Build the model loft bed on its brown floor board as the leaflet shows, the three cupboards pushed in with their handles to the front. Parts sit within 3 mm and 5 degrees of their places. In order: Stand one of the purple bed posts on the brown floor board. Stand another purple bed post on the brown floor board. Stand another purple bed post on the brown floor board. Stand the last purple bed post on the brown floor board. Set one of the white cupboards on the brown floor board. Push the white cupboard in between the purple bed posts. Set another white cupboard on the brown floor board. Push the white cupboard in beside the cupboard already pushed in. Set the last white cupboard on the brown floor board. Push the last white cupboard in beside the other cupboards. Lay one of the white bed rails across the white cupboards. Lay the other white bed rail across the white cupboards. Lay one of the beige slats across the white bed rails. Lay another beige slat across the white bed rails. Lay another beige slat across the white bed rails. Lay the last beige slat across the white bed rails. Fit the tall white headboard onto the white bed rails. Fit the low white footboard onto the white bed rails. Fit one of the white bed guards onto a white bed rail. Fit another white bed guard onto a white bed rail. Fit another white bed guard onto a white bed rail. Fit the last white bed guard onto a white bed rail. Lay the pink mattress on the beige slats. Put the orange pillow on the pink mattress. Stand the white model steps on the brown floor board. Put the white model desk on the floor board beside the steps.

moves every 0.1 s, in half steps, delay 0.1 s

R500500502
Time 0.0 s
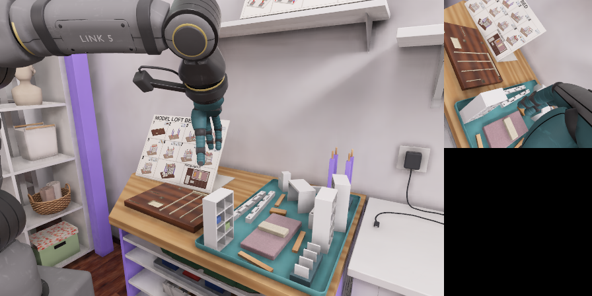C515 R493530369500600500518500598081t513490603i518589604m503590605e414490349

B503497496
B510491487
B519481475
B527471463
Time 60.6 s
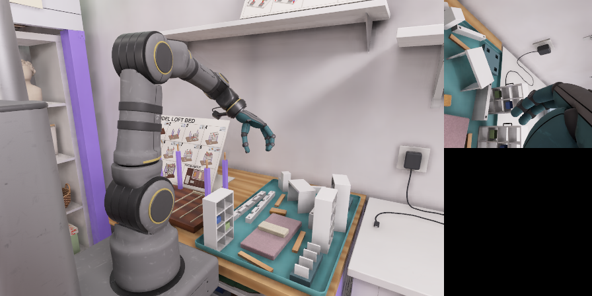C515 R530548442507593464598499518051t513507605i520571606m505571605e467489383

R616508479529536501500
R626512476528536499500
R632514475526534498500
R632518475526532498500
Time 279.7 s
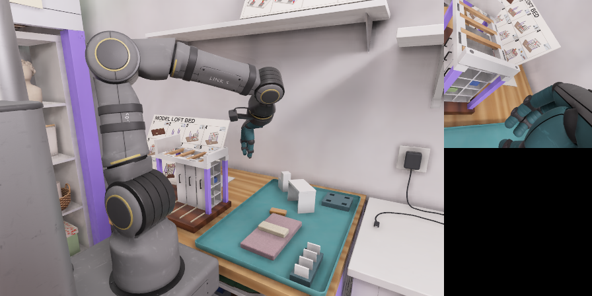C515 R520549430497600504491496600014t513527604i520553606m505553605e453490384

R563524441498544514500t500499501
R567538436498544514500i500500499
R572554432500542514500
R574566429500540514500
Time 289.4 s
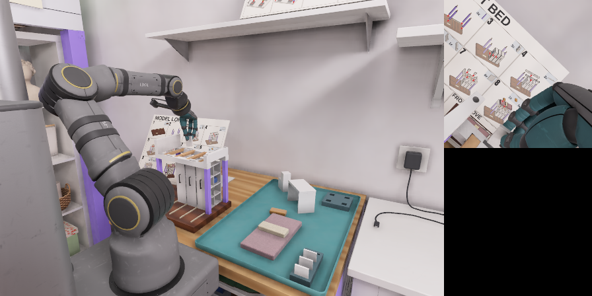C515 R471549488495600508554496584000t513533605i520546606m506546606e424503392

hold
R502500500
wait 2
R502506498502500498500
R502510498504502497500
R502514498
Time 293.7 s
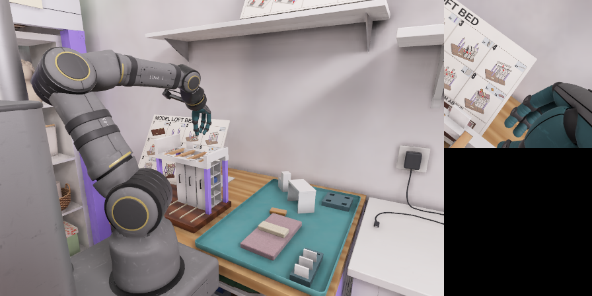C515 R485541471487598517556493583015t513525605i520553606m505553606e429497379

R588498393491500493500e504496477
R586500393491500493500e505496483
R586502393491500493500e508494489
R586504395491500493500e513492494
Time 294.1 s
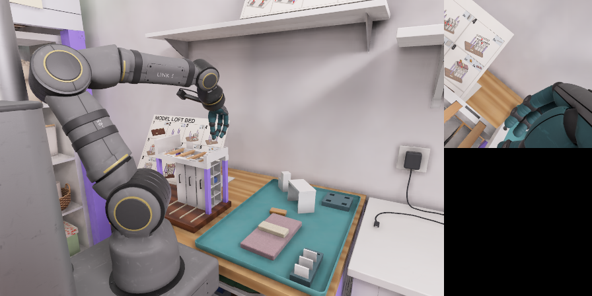C515 R500541452490599512556495583015t513525605i520553606m505553606e430496376

R586512395491500493500e520490497
R586522395491502495500e526488498
R583536397493502495500e532486499
R579548402493502495500e538484500
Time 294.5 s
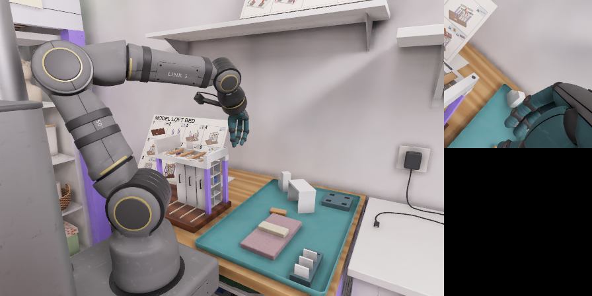C515 R512543437493599509556497583015t513525605i520553606m505553606e433495375

R576560407493500495500e546482499
R575568411493500495500e555480499
R571576412
R571578414495500497500
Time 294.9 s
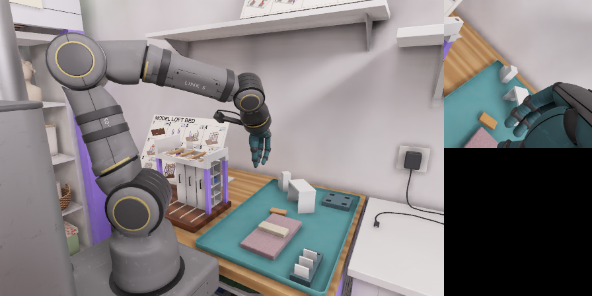C515 R525553420496600505556498583015t513525605i520553606m505553606e440492375

R569580414495500497500
R569580416493500495500
R569580416493502495500
R569578416493502495500
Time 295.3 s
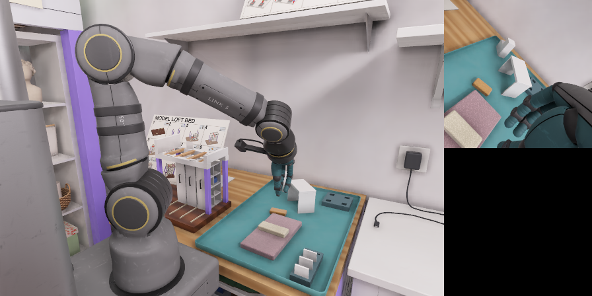C515 R537567406498600503556499583015t513525605i520553606m505553606e454489374

R566580418
R559580426495500497500
R544578446
R525570468
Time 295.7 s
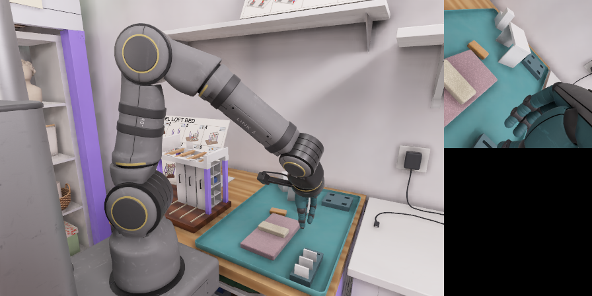C515 R549582391499600500556500583015t513525605i520553606m505553606e474489370

R512548486
hold
hold
hold
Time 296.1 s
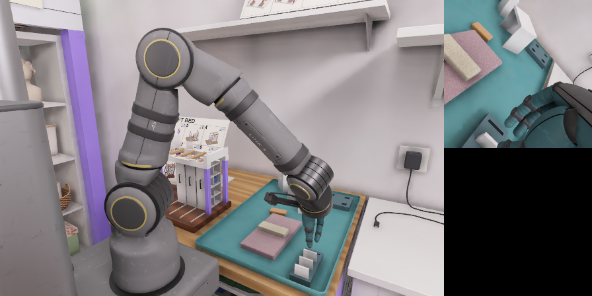C515 R550589389500600500556500583015t513525605i520553606m505553606e479491370

hold
hold
hold
R498500502
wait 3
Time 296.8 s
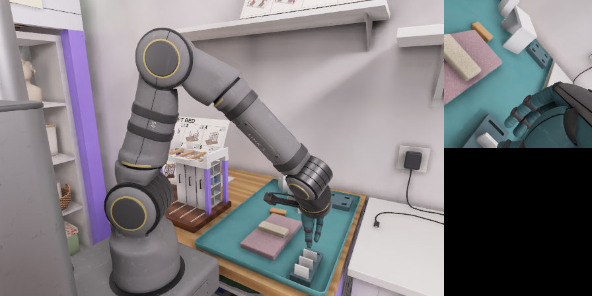C515 R550588389500600500556500583015t513525605i520553606m505553606e479491370

hold
R500516502
R500534502
R500546502
R502546500500500498500
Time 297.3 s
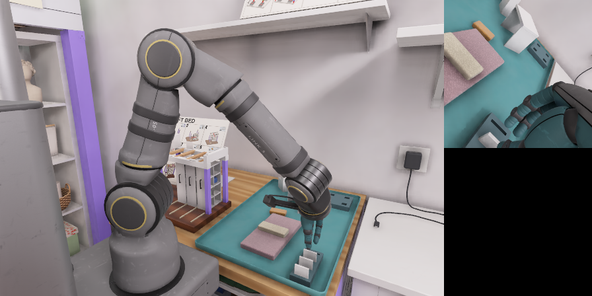C515 R550592389500600500556500583015t513525605i520553606m505553606e482492369

R500530500
R500516500
hold
Rt500505500i500496500m500496500
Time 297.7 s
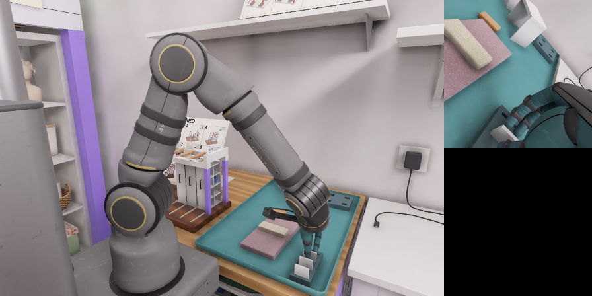C515 R550597389501600500556500583015t513525605i520553606m505553606e485493369

Rt500507500i500494500m500494500
Rt500507499i500494499m500494499
Rt499507499i499493499m500494499
Rt499506500i500494500m500494500
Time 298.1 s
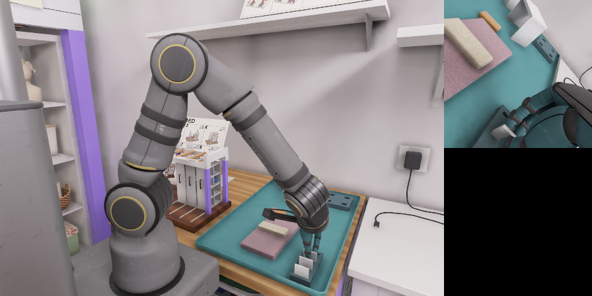C515 R550597389501600500556500583005t513531605i520548606m505548606e485493369

Rt500501500i500499500m500499500
Rt501505498i499499499m500499499
hold
Rt501508498i499496499m500496499
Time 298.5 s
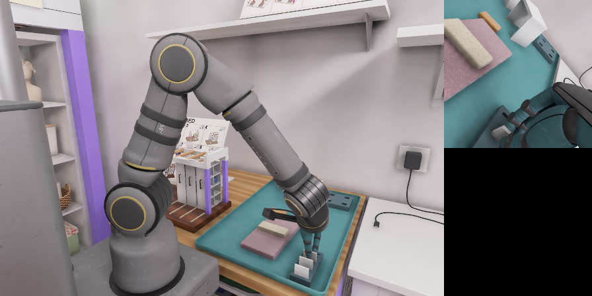C515 R550597389501600500556500583001t513533605i520546606m505546606e485493369

Rm500495499
hold
hold
R502498502
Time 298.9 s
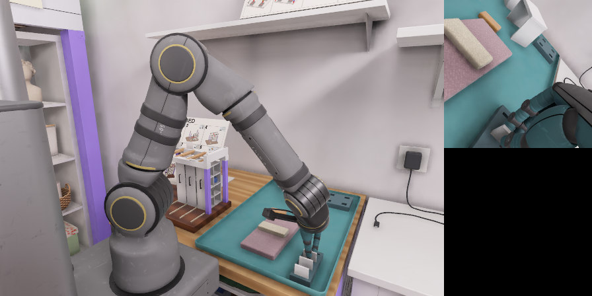C515 R550597389501600500556500583000t513533605i520546606m505546606e485493369

R502496502
R500494502
R500490500
R500486500
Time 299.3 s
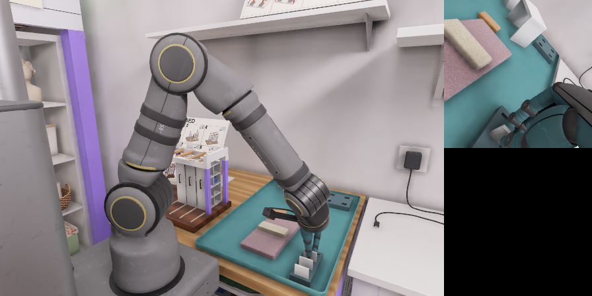C515 R550596389501600500556500583000t513533605i520546606m505545606e484492369

R500478500
R500470502
R500472502
R502482500
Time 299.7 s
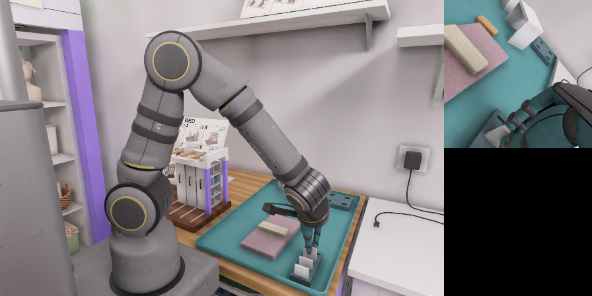C515 R550592389501600500556500583000t513533605i520546606m505545606e481491369

R502492500
hold
hold
R490480516502500502500
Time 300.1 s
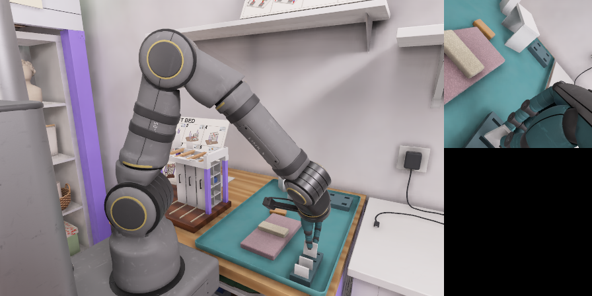C515 R550591389501600500556500583000t513533605i520546606m505545606e480491369

R481458531
R468430550
R461414559502500502500
R456402566503500504500
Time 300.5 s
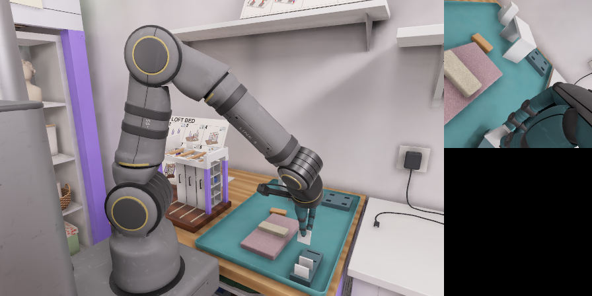C515 R546581396500600501556499583000t513533605i520546606m505545606e470489371

R454400568
R453398570503500504500e409502515
R453398570503500504500
R453398570503500504500
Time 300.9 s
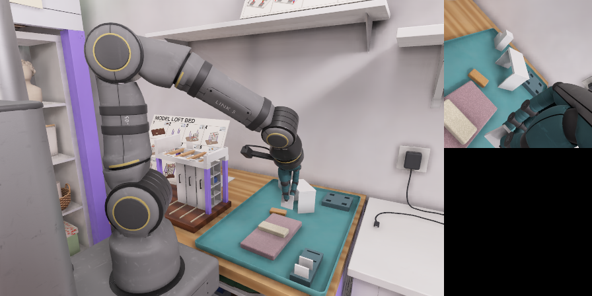C515 R537564408499600502556499583000t513533605i520546606m505545606e454489374

R453400570503500504500
R451402573503500504500
R449406575503500504500
R446414582503500506500
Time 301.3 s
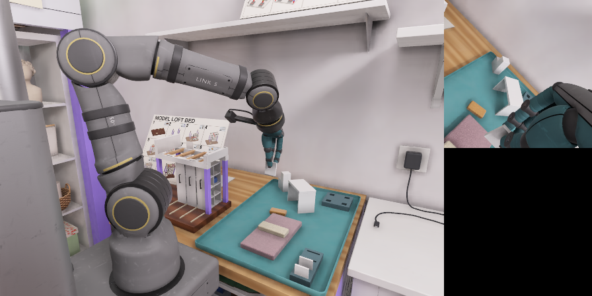C515 R529547420497600504556499583000t513533605i520546606m505545606e443491375

R441424589505498505500e469510509
R437444597505498505500
R431466602505500505500
R430484607505500505500
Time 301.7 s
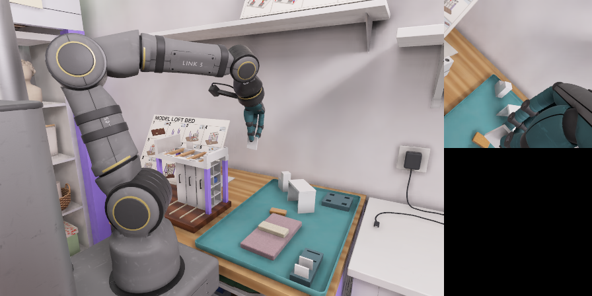C515 R518536436494600505556499583000t513533605i520546606m505545606e438492376

R429494609505500505500
R427498609505498505500e494504511
R427502609505500505500e497504517
R429508609505500505500e501502520
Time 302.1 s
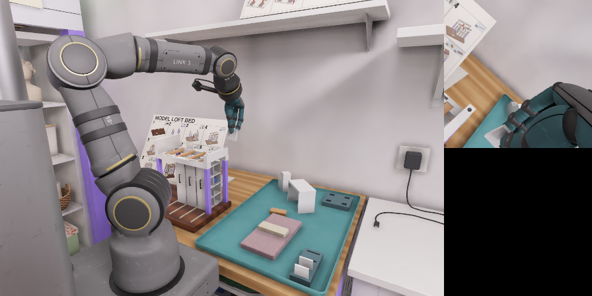C515 R505535455492599507556499583000t513533605i520546606m505545606e437493378

R432520604505500505500e509500521
R442540590e511498518
R455560570505500503500e513498516
R473566545e512498512
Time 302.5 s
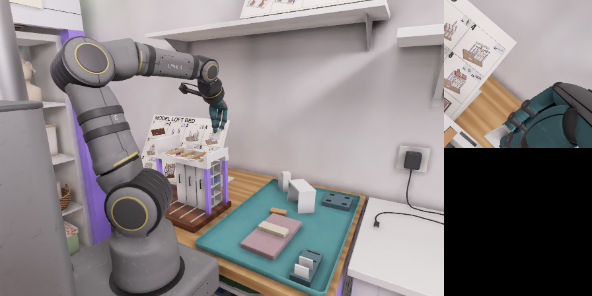C515 R495540469489599509556499583000t513533605i520546606m505545606e438493381

R485560523e511496506
R497538509e507498503
R500518502
hold
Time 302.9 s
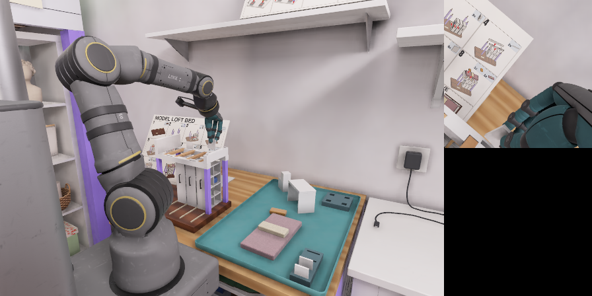C515 R492549474489599510556498583000t513533605i520546606m505545606e440493382

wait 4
R504500497
hold
hold
hold
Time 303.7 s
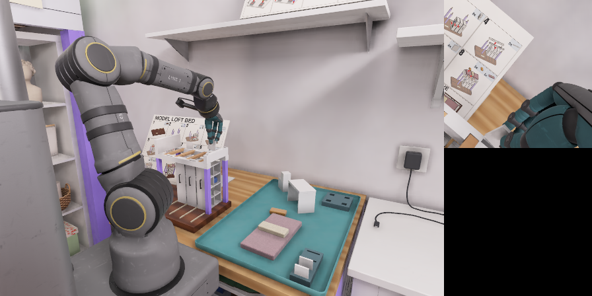C515 R492549473489599510556498583000t513533605i520546606m505545606e440493382

R502506500
R502512500502498498500
R502516500
R502514500
R506510499498500498500
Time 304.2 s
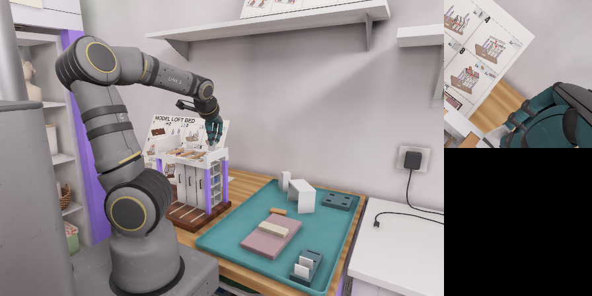C515 R492551473490599511555497583000t513533605i520546606m505545606e440492382

R506504499497500496500
R502502500492500487500
R496502503487500480500
R493502505484500476500
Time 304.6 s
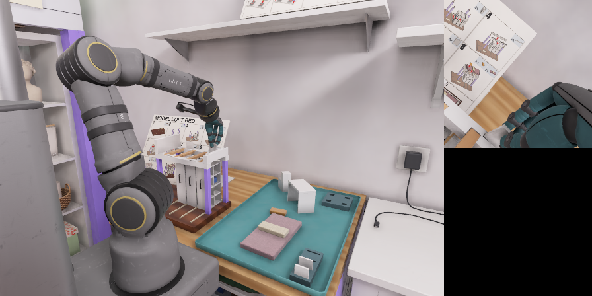C515 R493552473494599508555497583000t513533605i520546606m505545606e438493383

R493504507485500480500
hold
R500504502
R500502500500500500500
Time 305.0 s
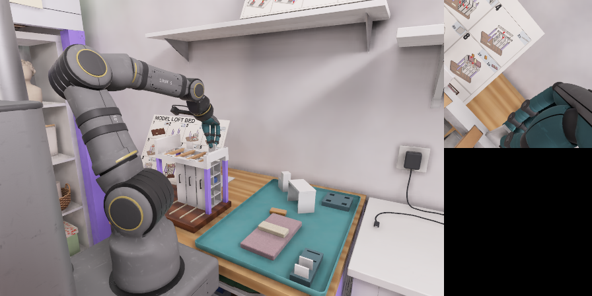C515 R492553474504600500555497584000t513533605i520546606m505545606e434496386

hold
hold
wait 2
R502504500
R504510499502502502500t501505498i500498499m500497498
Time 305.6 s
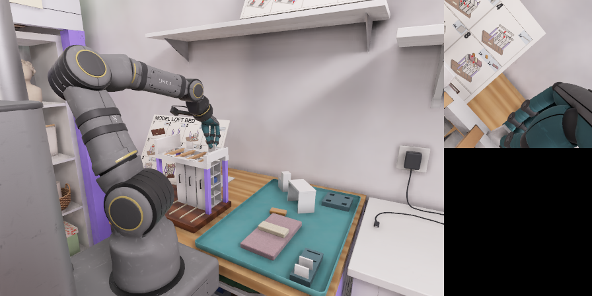C515 R491553474504600501555497584000t513533605i520546606m505545606e434496386

Rt500502500i500499500m500499500
Rt500499500i500501500m500501500
R502502500500500500500t500499500m500502500
Rt500498500i500502500m500502500
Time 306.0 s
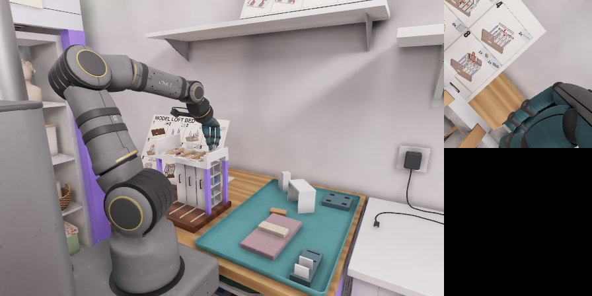C515 R492554474504600502556497583002t513531606i521546606m506546606e434496386

Rt500498500i500503500m500503500
Rt500495500i500506500m500505500
Rt500494499m500506499
Rt500496499m500504499
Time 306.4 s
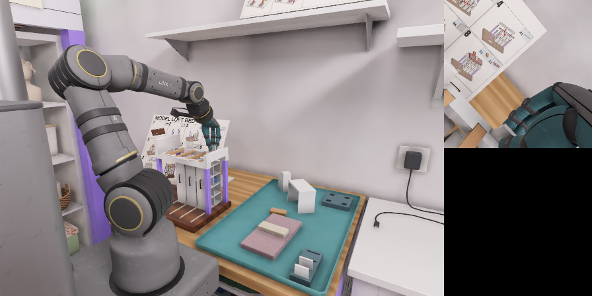C515 R492554474504600501556497583008t513529606i521549606m506549606e434496386

Ri499501499
hold
hold
Rt500501500
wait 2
R504476497t499500500
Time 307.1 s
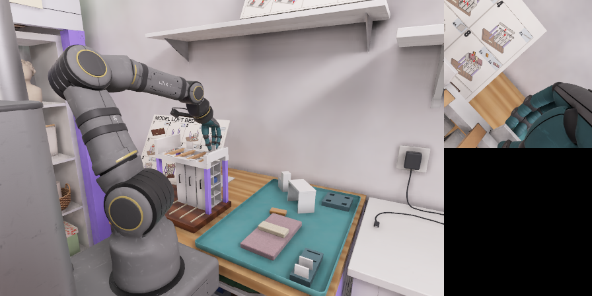C515 R492554474504600501556497583014t513526605i520552605m506553605e434496386

R508454489
R523436466
R539436439e495496468
R553448414e494496462
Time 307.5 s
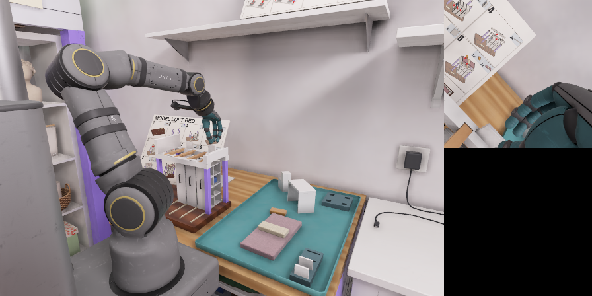C515 R494545469504600502556497583014t512526605i520552605m506553605e434495382

R561466401498500502500e492498463
R566484392
R569496388
R569500386
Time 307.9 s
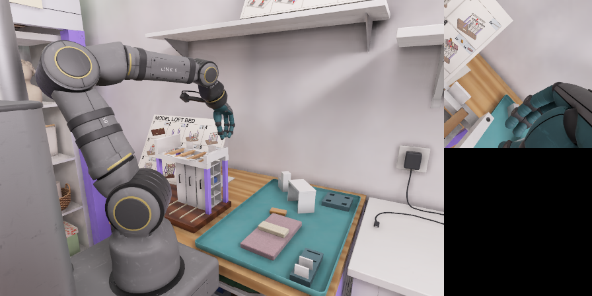C515 R503541454503600502556497583014t512526605i520552605m506553605e433495378

R569502388
R569506388498502502500
R567514390e513494494
R566528392e518492499
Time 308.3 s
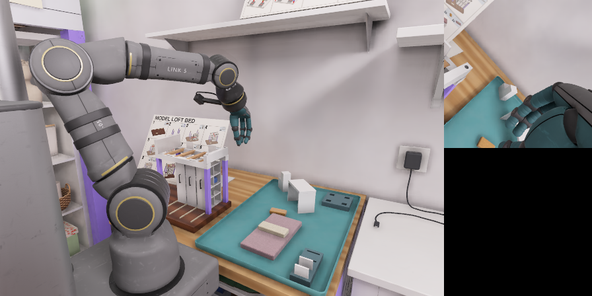C515 R516542433502600502556497583014t512526605i520552605m506553605e434494372

R564544396496500501500
R561558401
R558570406
R554576410498500502500
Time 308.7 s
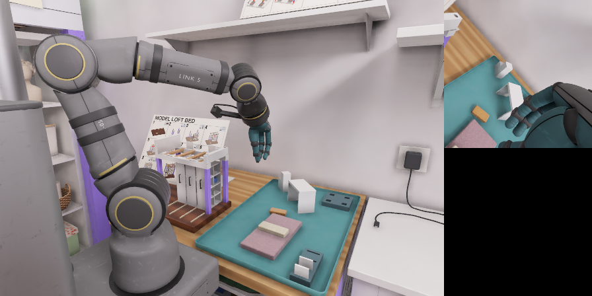C515 R527551415502600501556499583014t512526605i520552605m506553605e439492372

R553582414
R553584414
R551586415
R551584415
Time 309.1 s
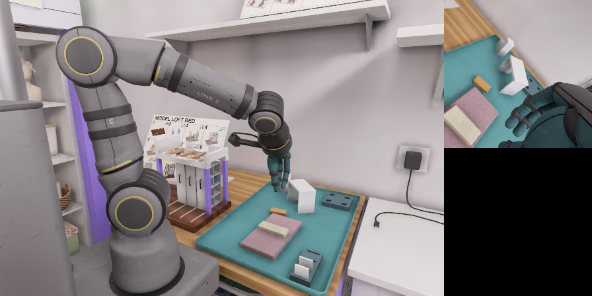C515 R535565400501600501556499583014t512526605i520552605m506553605e451489371

R551584417498502500500
R548584421
R543586430
R530580450
